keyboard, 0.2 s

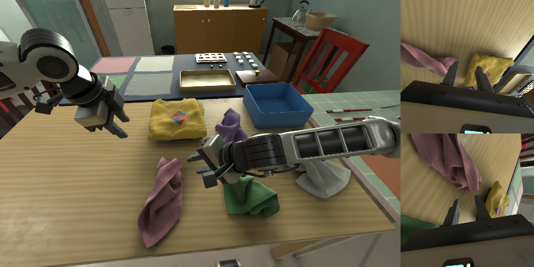R -11 385 253, -62 71 34, -59 -70 40, 34. L -206 293 313, 11 96 27, -11 -26 96, 40. Base. Head -6 46. Camera 1234, 0 72 70, 100 0 0

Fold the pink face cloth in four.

R> a9 f10 s2 i2 q3 j1
